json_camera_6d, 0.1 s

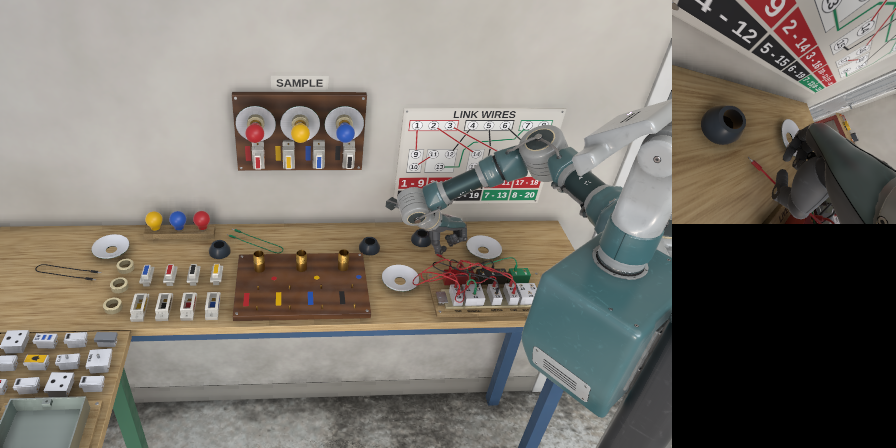R 301 69 1570, 24 85 48, 73 -48 48, 5, tips 17 33 107, 18 61 108, 6 43 74, -10 40 66, -21 39 59. Base. Camera 1916, 3 -78 -63
{"arm": {"position": [0.301, 0.069, 1.570], "rotation": [-0.636, -0.231, 0.736, 0.733, -0.481, 0.481], "gripper": 0.005, "thumb": [0.017, 0.033, 0.107], "index": [0.018, 0.061, 0.108], "middle": [0.006, 0.043, 0.074], "ring": [-0.010, 0.040, 0.066], "little": [-0.021, 0.039, 0.059]}, "base": [0.000, 0.000, 0.000]}

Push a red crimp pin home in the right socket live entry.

{"arm": {"position": [0.300, 0.071, 1.572], "rotation": [-0.633, -0.258, 0.730, 0.740, -0.477, 0.473], "gripper": 0.005, "thumb": [0.017, 0.031, 0.107], "index": [0.018, 0.062, 0.108], "middle": [0.006, 0.044, 0.075], "ring": [-0.010, 0.040, 0.066], "little": [-0.021, 0.039, 0.059]}, "base": [0.000, 0.000, 0.000]}
